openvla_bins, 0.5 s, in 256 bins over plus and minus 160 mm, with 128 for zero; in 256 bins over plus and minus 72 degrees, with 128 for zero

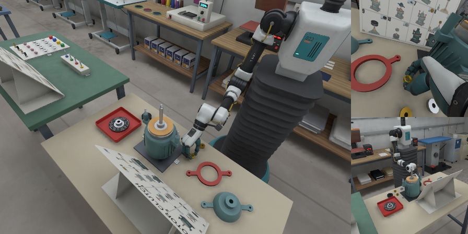R 83 186 880, 9 87 49, -85 33 -42, 19, tips 16 29 124, 23 63 125, 6 63 125, -10 40 61, -21 40 55. Base. Camera 770, 8 -70 -71

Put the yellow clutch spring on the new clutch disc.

131 115 116 128 128 128 10 128 130 128 128 128 128 128 128 128 128 129 126 128 129 126 128 128 128
